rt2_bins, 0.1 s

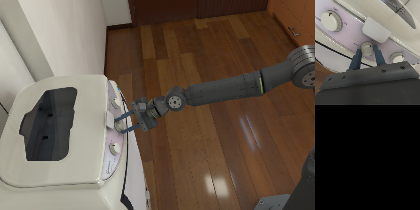R 669 527 1145, 63 64 -44, 72 -28 64, 37. Camera 124 879 1904, 48 -48 -73, -77 -63 -9

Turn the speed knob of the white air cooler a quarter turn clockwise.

0 128 128 128 134 134 123 192
